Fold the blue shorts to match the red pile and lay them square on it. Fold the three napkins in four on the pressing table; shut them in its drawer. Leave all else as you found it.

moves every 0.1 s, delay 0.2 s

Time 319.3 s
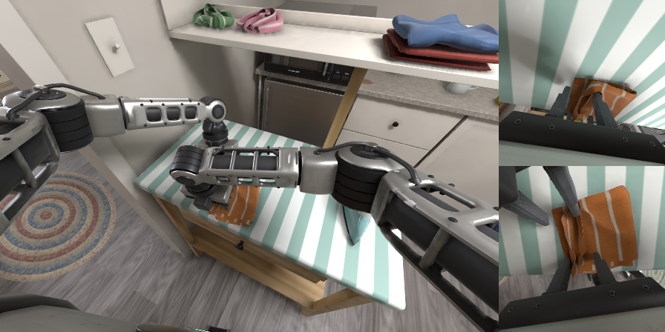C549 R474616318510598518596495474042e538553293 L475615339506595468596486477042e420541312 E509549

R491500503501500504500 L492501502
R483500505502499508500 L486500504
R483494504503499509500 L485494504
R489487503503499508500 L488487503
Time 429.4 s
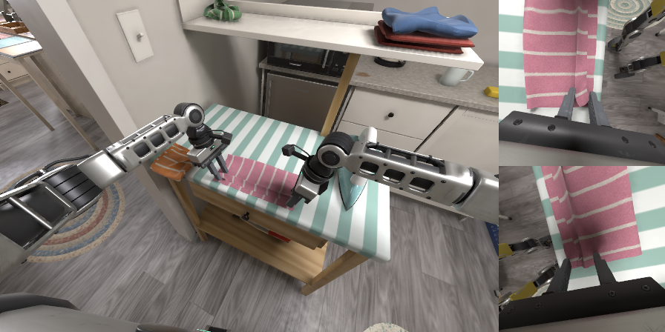C549 R528618323476597507544505590042e598555276 L475618346530594485444505417025e414569297 E509549

R497499494 L498500497
R498500496 L499500498
hold
hold
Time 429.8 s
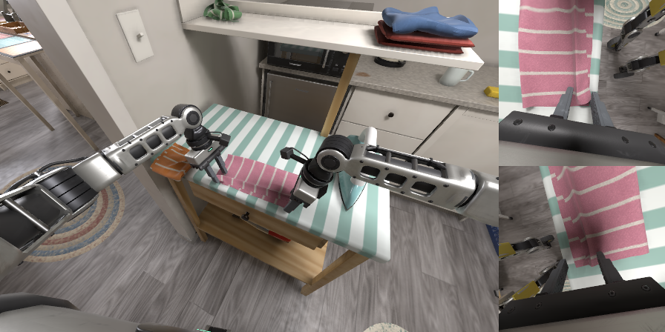C549 R526618321476597507544505590055e598555276 L474618344530594485444505417033e412569296 E509549

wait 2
R501495503500500500494 L498499498500500499510
R502491505499500500481 L496497495500500499514
R502492508499500496500 L495493494
R502496509498499491485 L495489495
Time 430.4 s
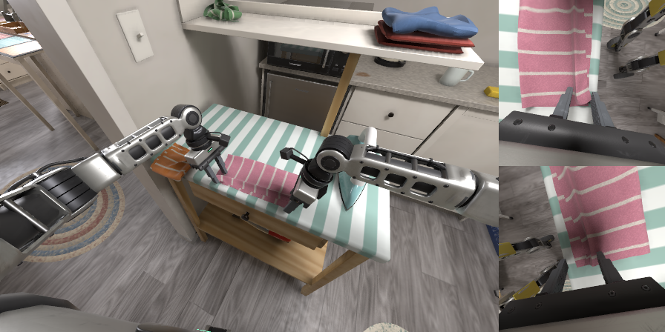C549 R526617321476597507544505590053e598555276 L474617344531594485444505417043e412569295 E509549

R502498509497500488500 L493485497
R501499508497500487497 L493481498501501500500e490490501
R500500505498500490500 L494482498505503499500
R501500502499500494500 L493485498509504498500
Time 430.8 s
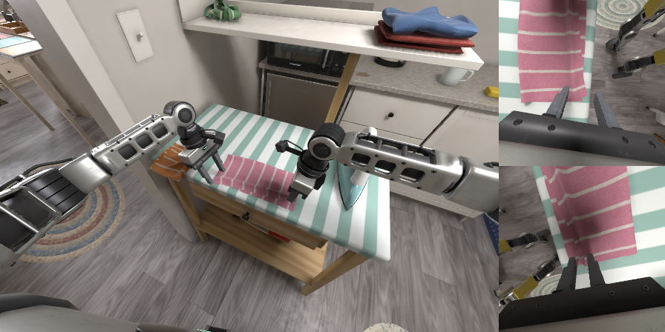C549 R527615325487599503544503590021e593552281 L471613342531594485444505417047e408568294 E509549

R501501500 L492487496511505498500
R500502500 L492487496513506497500
R500503500 L492489495514507497500
R500503500 L491489494514507497500
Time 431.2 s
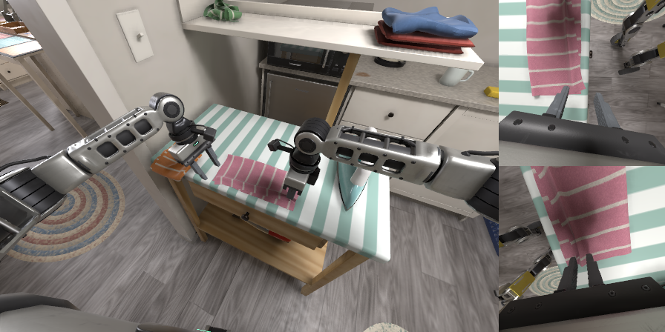C549 R528615326497600501544500590018e588551285 L468606341533594495440517422047e401565291 E509549

R500505500 L491490492513506497500
R500506500 L491491491513506497500
R500506500 L491492490513506498500
R500506500e499499501 L492493491512506498500
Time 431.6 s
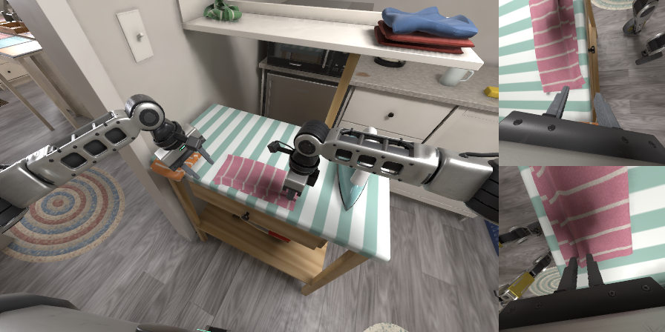C549 R528616326497600501544500590018e588552285 L464601338537592511434535434047e391562283 E509549

R499505500 L494496493509505498500
R500503500 L496498494506503498500
L498499497
hold
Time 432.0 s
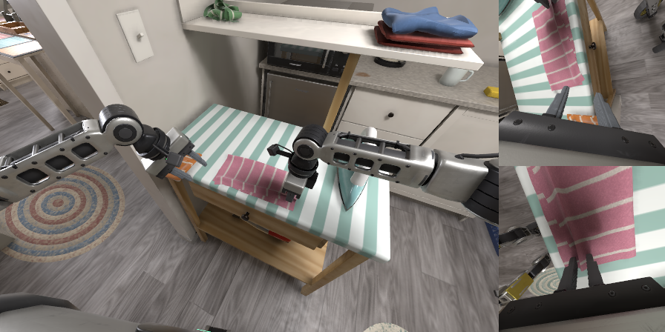C549 R527619326497600501544500590018e588552285 L460598334542588524430548447047e383558275 E509549

hold
L500500500
hold
R500501500
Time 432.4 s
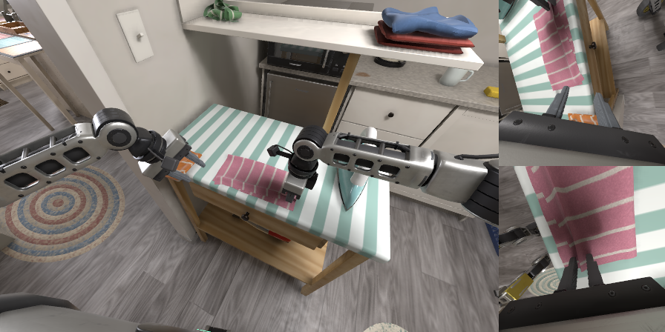C549 R528619326497600501544500590018e588552285 L460598333543587525430550449047e381557273 E509549

R500502500
R499502500
R499502500
R500502500
R500502500
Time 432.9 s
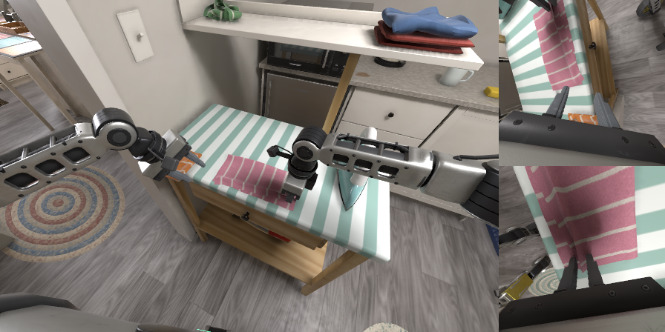C549 R527620326497600501544500590018e588553285 L460598333543587525430550449047e381557273 E509549

R500502500
R500502500499500500504
R500502499
R499503499500500500506
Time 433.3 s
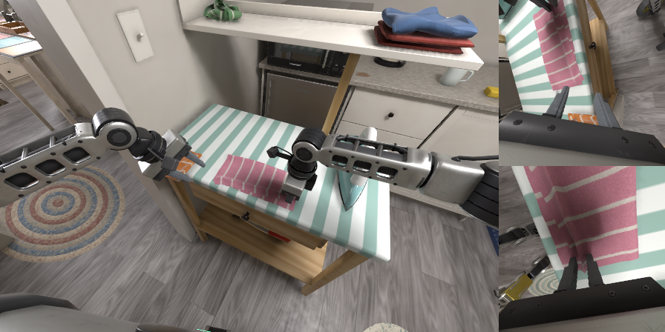C549 R528621326497600501544500590018e588553285 L460598333543587525430550449047e381557273 E509549

R499502498
R499502497500500500504
R499502497
R499502497500500500504
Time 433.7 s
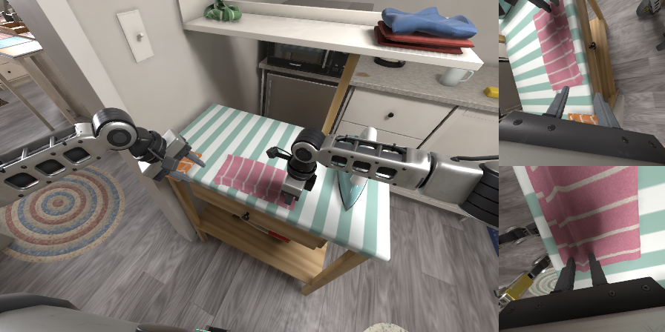C549 R527621325497600501544500590029e587553285 L460598333543587525430550449047e381557273 E509549

hold
R500502498499500500504
R499502497
R499502497
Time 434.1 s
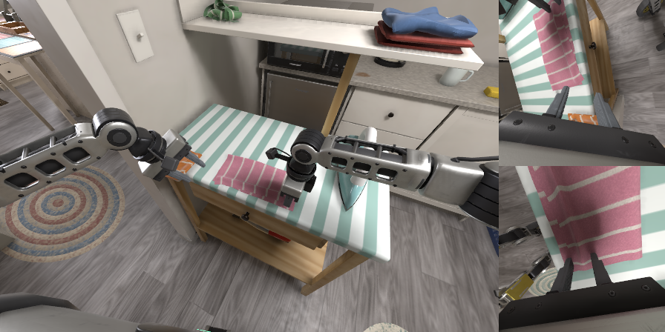C549 R527621325497600501544500590037e587553285 L460598333543587525430550449047e381557273 E509549

hold
hold
hold
R500495499
R500488499499500499504
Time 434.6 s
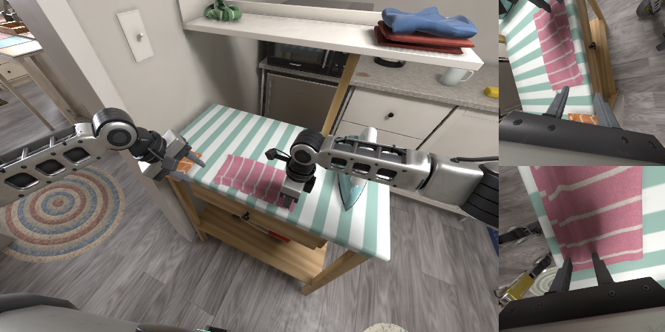C549 R526621324498600501544500590037e587553285 L460598333543587525430550449047e381557273 E509549

R498485502
R495487506499500499508
R489489516
R481491525500500499506
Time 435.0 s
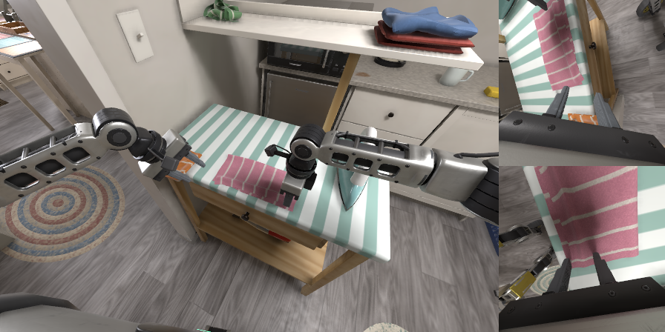C549 R526617324498600500544500590041e587552286 L460598333543587525430550449047e381557273 E509549

R477495530
R475497532
R474500531
R475504529
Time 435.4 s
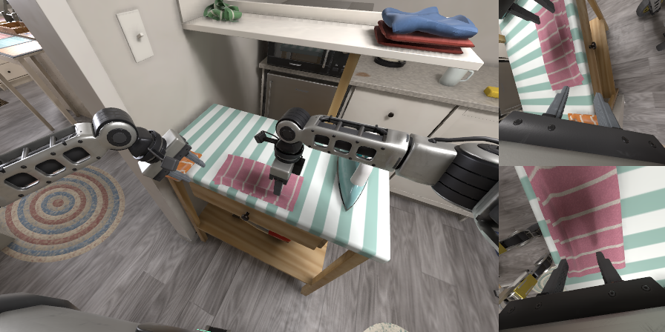C549 R519613334500600499544501590053e576550291 L460598333543587525430550449047e381557273 E509549

R481509522
R489512513501500500503
R495515506
R498515502
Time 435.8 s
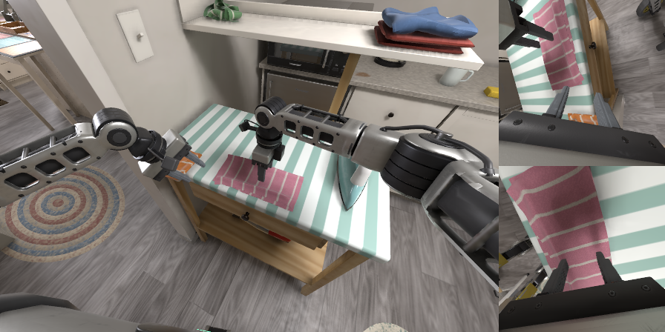C549 R509614346500600499544501590053e559549295 L460598333543587525430550449047e381557273 E509549

R500509501
hold
hold
hold
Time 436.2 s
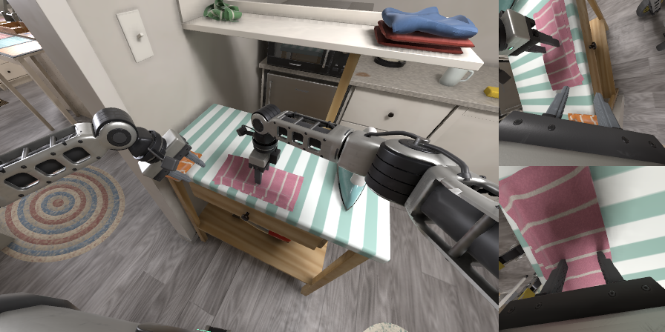C549 R507620347500600500544500590056e555552295 L460598333543587525430550449047e381557273 E509549

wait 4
R500501501
hold
R500502500
R500502499
R500502500500501500500
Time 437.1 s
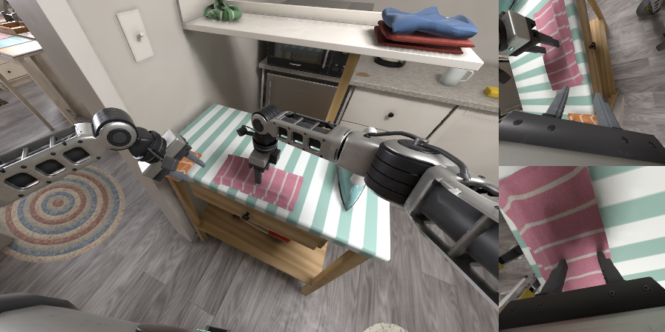C549 R507620348500600500544500590056e555552295 L460598333543587525430550449047e381557273 E509549

R501502502500503500497
R501502503500506500496
R502502505500510500500
R503502506500512500503
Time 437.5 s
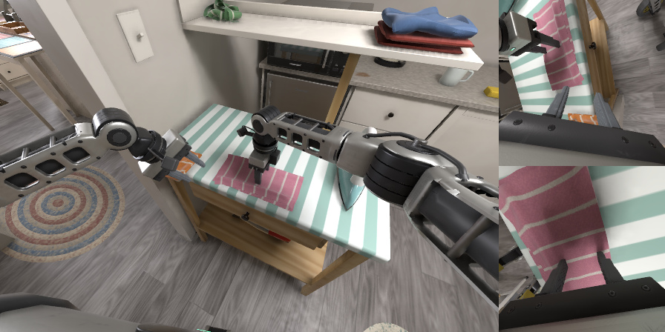C549 R508621348500600500546500589055e554552295 L460598333543587525430550449047e381557273 E509549

R503501506500513500500
R502502505500514500500
R501502505500515500500
R501502505500515500500
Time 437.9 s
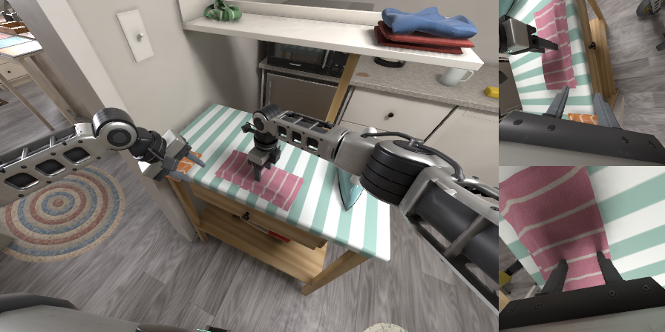C549 R508621350500600500560500580055e553552295 L460598333543587525430550449047e381557273 E509549

R501502505500514500500
R501502505500514500500
R500502505500514500500
R499502505500514500500
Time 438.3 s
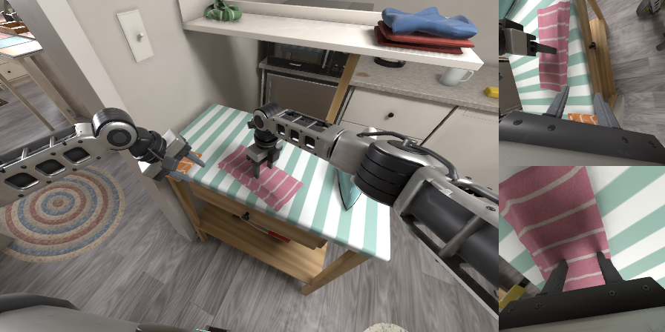C549 R509621352500600500576500565055e550552295 L460598333543587525430550449047e381557273 E509549

R499502505500514500500
R498502504500514500500
R498502504500514500500
R497502503500514500500
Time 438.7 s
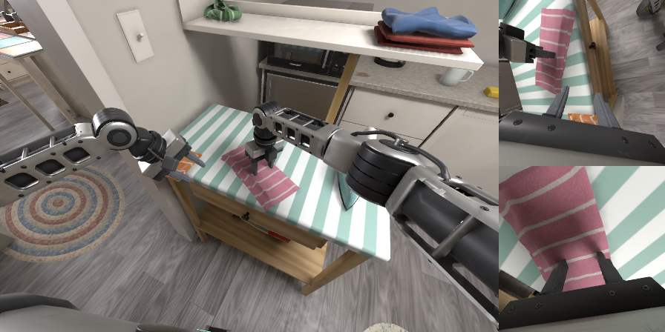C549 R508621354500600500588500548055e547552295 L460598333543587525430550449047e381557273 E509549

R497502501500514501500
R496502501500514501500
R495502500500515500500
R494502499500515500500
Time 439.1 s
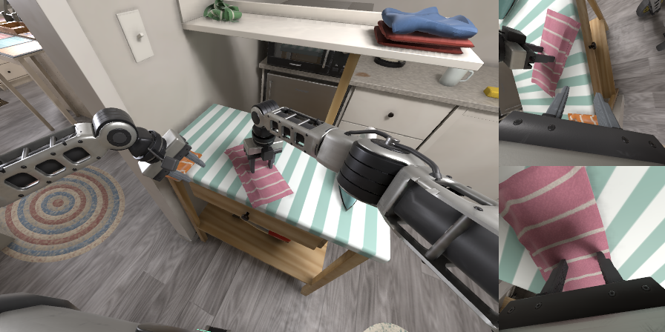C549 R507621356500600500596500529055e544551295 L460598333543587525430550449047e381557273 E509549

R493502499500514500500
R493502500500514500500
R492501499500514501500
R492501499500514501500
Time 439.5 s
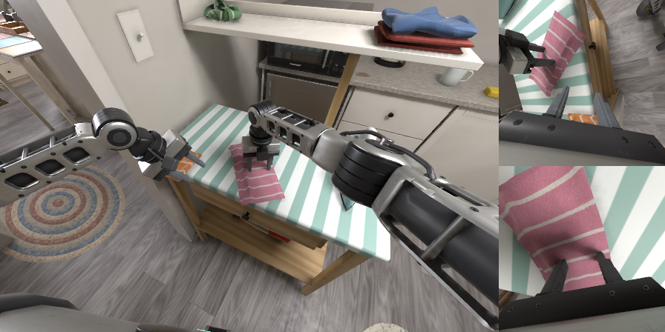C549 R505621356500600500600500507055e541551295 L460598333543587525430550449047e381557273 E509549

R492502499500514500500
R491502498500514500500
R490502496500514500500
R489502494500514500500
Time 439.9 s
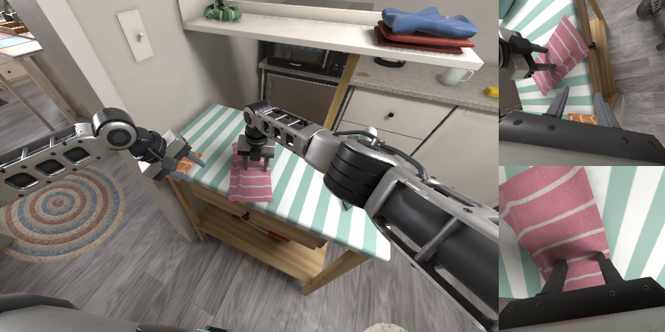C549 R502621355500600500599500486055e537551294 L460598333543587525430550449047e381557273 E509549

R489502493500513501500
R490502493500511501500
R492502494500508500500
R494502496499505500500
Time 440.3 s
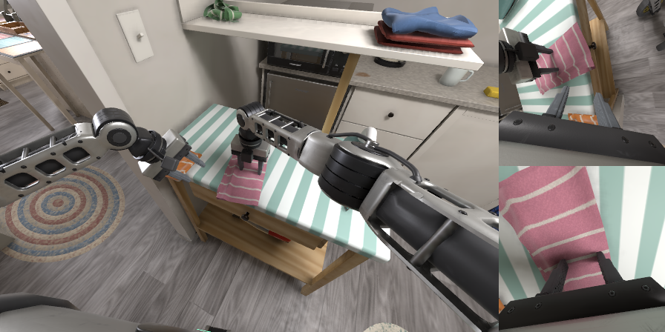C549 R497621353500600501594500466055e536552293 L460598333543587525430550449047e381557273 E509549

hold
hold
hold
hold
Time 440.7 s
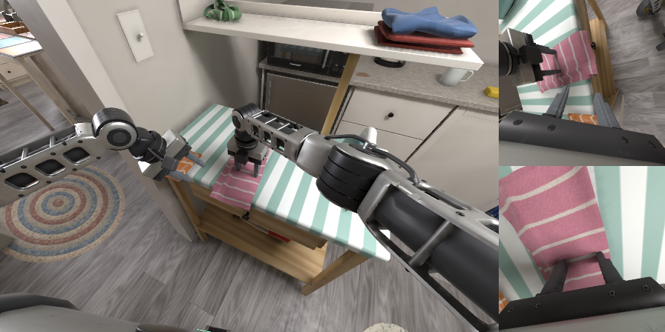C549 R495621352500600500591500458055e535552293 L460598333543587525430550449047e381557273 E509549

hold
L500501497502499499500
L500503493504497497503
L500505489506495495500
L501506486508493493500
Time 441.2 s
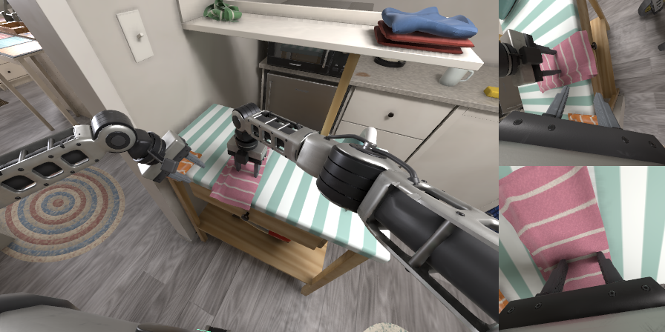C549 R495621352500600500591500458055e535552293 L460598332544586528431552449048e380556272 E509549

L503507484510492492500
L504508483510492491500
L505509484510492491500
L506510486510492491504
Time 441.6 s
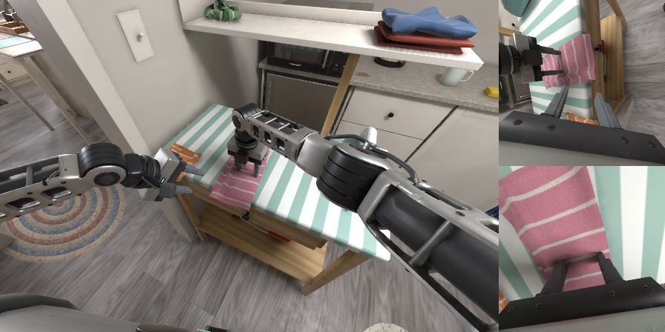C549 R495621352500600500591500458055e535552293 L461601326549576543443565450050e375552263 E509549

L507511488510492491500
L508511490511492491500
L508511493511492491500
L508512495511492491503e520538457
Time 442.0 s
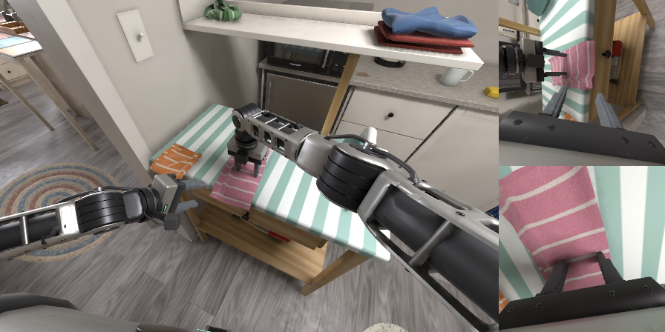C549 R495621352500600500591500458055e535552293 L464605319552561560459579455054e374555253 E509549

L509514496512494492500
L510515496513495492500
L511516496513495492500
L513517496513495492503
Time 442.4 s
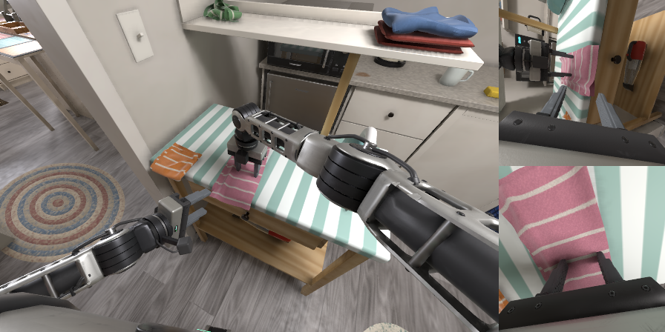C549 R495621352500600500591500458055e535552293 L468611317553542574475591466057e382571234 E509549

L513517496512495493500
L513517496510495493500
L511513497508497494500
L508509499506498496500
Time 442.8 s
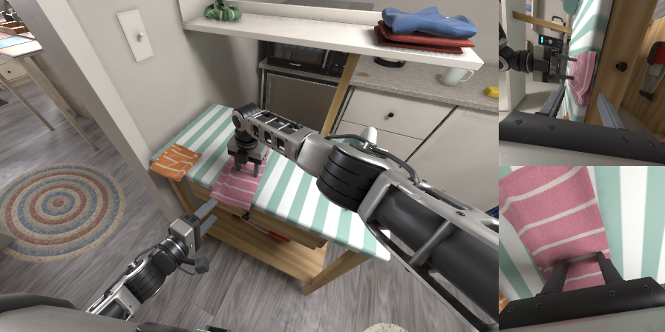C549 R495621352500600500591500458055e535552293 L473618315550521584488598483060e407585211 E509549

L504504500
L501501500
hold
hold
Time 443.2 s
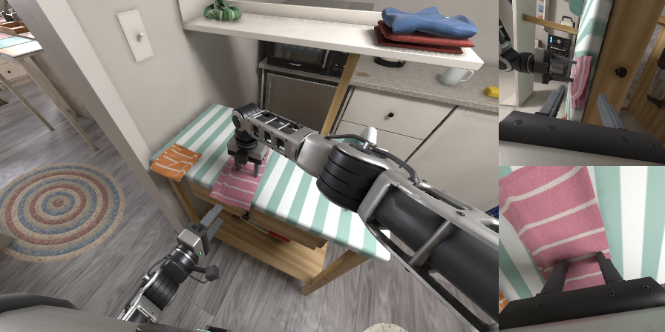C549 R495621352500600500591500458055e535552293 L476621315549512586493599490060e425589204 E509549

hold
L501501503
L502502505500499500500
L503502505500499500496
L503501505
L502502505500499500500
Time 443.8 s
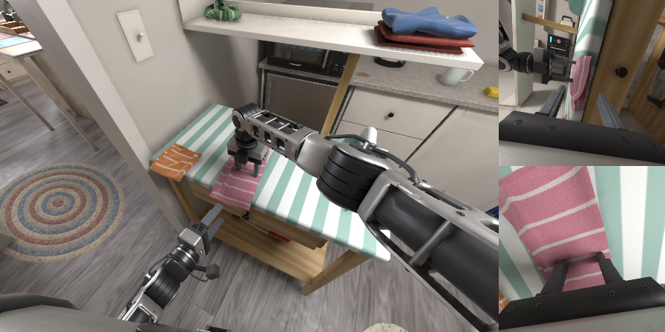C549 R495621352500600500591500458055e535552293 L476622315548512587494599490060e425590205 E509549

L502502505
L502501505
L502501505
L502502505500499499497
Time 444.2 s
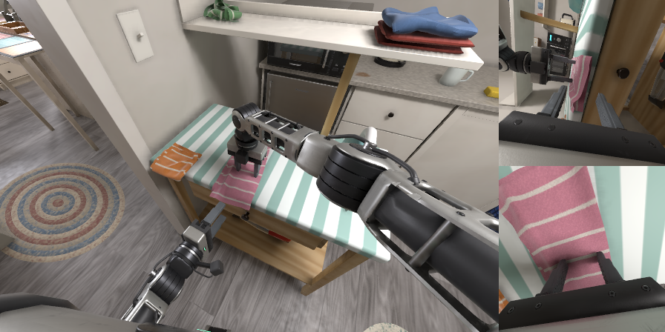C549 R495621352500600500591500458055e535552293 L478622318547512587494599490056e427591206 E509549

L502501505
L502500505
L503501505
L503501505500499500500
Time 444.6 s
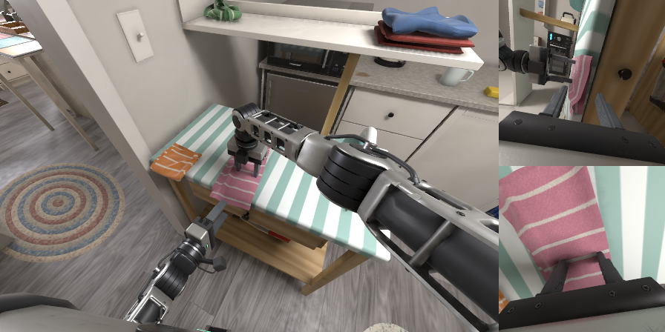C549 R495621352500600500591500458055e535552293 L479623320547511588495599490053e429592208 E509549

L503500505
L502500506500499500497
L502500505
L502500505
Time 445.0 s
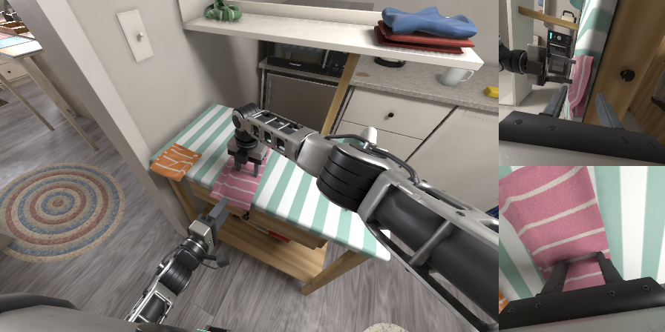C549 R495621352500600500591500458055e535552293 L480623322546511588495599490053e430593210 E509549

L502500505
L503500505
L503499505
L502499505
